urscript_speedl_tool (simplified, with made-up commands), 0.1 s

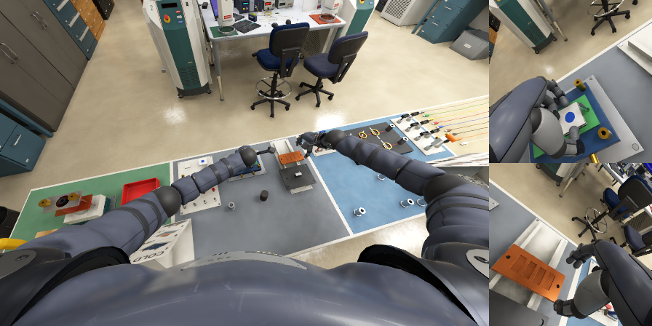R 288 656 477, 0 100 0, -25 0 97, 63, tips 15 8 124, 24 86 126, 6 86 125, -10 40 66, -21 39 59. L 24 702 442, 12 99 0, 24 -2 -97, 22, tips 17 -21 107, 17 -71 108, 6 -45 63, -10 -43 56, -22 -42 51. Base. Head 0 59. Camera 735, 0 85 52, 100 0 0

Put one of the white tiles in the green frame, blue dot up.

right: speedl(in_tool([0.000, 0.000, 0.000, 0.00, 0.00, 0.00]), a=5)
right: rq_move(88)
right: set_thumb([0.000, 0.000, 0.000])
right: set_index([0.000, 0.000, 0.000])
right: set_middle([0.000, 0.000, 0.000])
right: set_ring([0.000, 0.000, 0.000])
right: set_little([0.000, 0.000, 0.000])
left: speedl(in_tool([-0.011, 0.005, 0.010, 0.09, 0.01, 0.01]), a=5)
left: rq_move(237)
left: set_thumb([0.000, 0.000, 0.000])
left: set_index([0.000, 0.000, 0.000])
left: set_middle([0.000, 0.000, 0.000])
left: set_ring([0.000, 0.000, 0.000])
left: set_little([0.000, 0.000, 0.000])
set_base([0.000, 0.000, 0.00])
set_head([0.00, 0.00])
